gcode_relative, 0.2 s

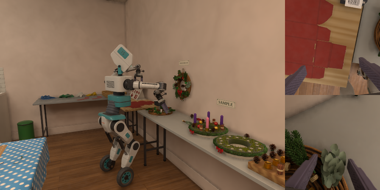R 480 -346 41, 25 -44 -86, -87 -50 0, 73. L 484 194 316, 0 0 -100, 0 -100 0, 128. Base. Camera -1055 -1729 535, 63 76 -14, 77 -64 -2

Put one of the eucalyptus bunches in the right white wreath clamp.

T1 G91 G1 X0.0 Y-0.3 Z-0.5 A0.0 B0.0 C0.0 S77.7
